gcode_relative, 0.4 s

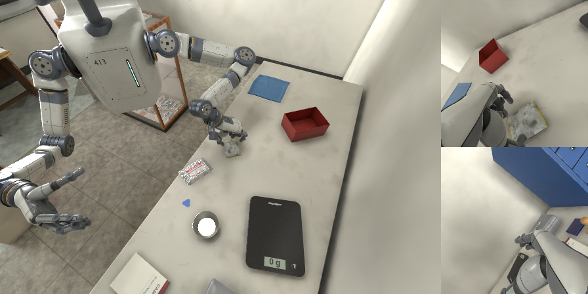R 505 -88 1125, -8 100 3, 99 9 -5, 96, tips 15 -12 123, 21 106 124, 4 106 125, -13 107 122, -28 104 102. L 305 338 896, 0 -1 -100, -4 -100 1, 41, tips 15 -9 117, 15 -85 118, 6 -44 74, -10 -40 66, -21 -39 60. Camera 762 184 1533, -57 13 -81, 27 96 -4

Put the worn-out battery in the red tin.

T2 G91 G1 X1.1 Y-0.6 Z-9.7 A0.0 B0.0 C0.3 S41.2
